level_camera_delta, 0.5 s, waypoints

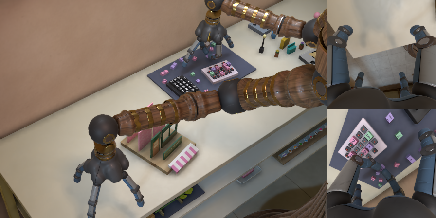R 238 1406 1703, 0 100 0, -54 0 84, 9, tips 0 -14 164, 125 0 172, 0 14 164, -127 0 172. L -131 1312 921, 0 100 0, 39 0 92, 195, tips 0 110 179, 110 0 179, 0 -110 179, -110 0 179. Base. Camera 1469, 2 72 70, 100 -3 0

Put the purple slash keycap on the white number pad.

R518500455499399500491t500505497i497500502m500493495r504500502 L500500500500500500500 B500500500
